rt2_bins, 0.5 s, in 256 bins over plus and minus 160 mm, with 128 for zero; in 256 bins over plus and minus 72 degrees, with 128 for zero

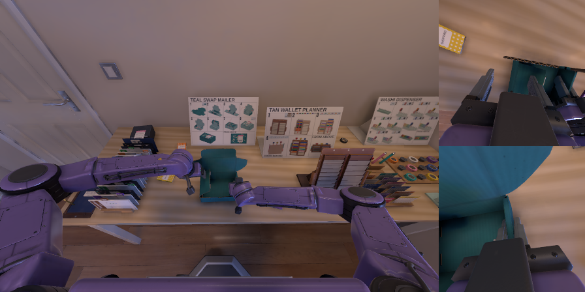R 490 -90 23, 62 2 -78, 5 -100 2, 14. L 486 113 105, 30 -11 -95, 5 -99 13, 75. Base. Head 0 48. Camera 128 0 714, 67 0 -74, 0 -100 0

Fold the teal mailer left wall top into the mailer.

0 128 128 128 128 128 128 228 126 108 106 135 102 130 93 128 128 128 128 128
